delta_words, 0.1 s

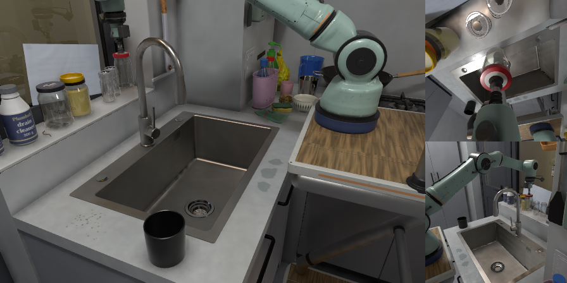R -307 222 1050, 3 100 -1, 56 -1 83, 0. Camera 404, 0 47 88, 100 0 0

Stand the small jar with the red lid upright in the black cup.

R left 5 up 7 near 51 cw 2
